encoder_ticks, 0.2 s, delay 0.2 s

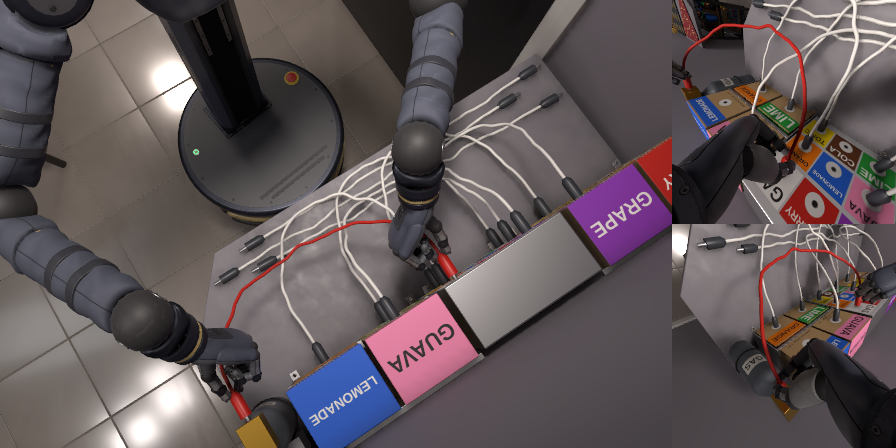R joints 30 52 -19 100 57 -74 -88, 597 -394 238, 65 -44 -62, 10 86 -50, 0, tips 15 35 125, 16 56 127, 6 44 74, -10 40 66, -22 39 60. L joints 50 7 -51 83 29 -75 -70, 643 -14 204, 75 26 -61, 11 86 50, 1, tips 15 -35 125, 16 -58 127, 7 -44 75, -10 -40 66, -22 -39 59. Torso joints 841. Camera 637 -229 1117, -15 13 -98, 64 76 0
2394,2642,1836,3187,2692,1209,1048,0,15,35,125,16,56,127,6,44,74,-10,40,66,-22,39,60,2622,2126,1466,2996,2382,1192,1247,1,15,-35,125,16,-58,127,7,-44,75,-10,-40,66,-22,-39,59,841

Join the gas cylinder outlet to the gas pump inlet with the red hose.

2414,2632,1829,3161,2693,1207,1033,0,20,72,106,24,17,104,6,44,71,-10,40,63,-21,40,58,2633,2117,1469,2967,2389,1202,1236,0,21,-76,102,25,-16,99,7,-44,72,-10,-40,63,-21,-39,56,841
